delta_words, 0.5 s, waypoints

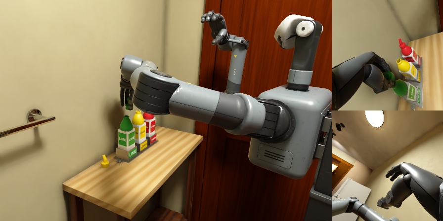R 176 -51 927, -48 32 -82, -27 -94 -21, 68, tips 17 4 124, 27 89 125, 6 89 125, -16 89 121. L -147 271 980, -7 99 7, 24 9 -97, 23, tips 16 -28 123, 25 -67 125, 6 -68 124, -14 -62 121. Base. Camera 521, 1 28 96, 100 -4 0

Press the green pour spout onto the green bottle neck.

R right 0 open 1t500500500i500499500m500500500r500500500 L left 13 down 25 near 10 ccw 2 close 15t505470488i498520493m500510497r500500500 B500500500
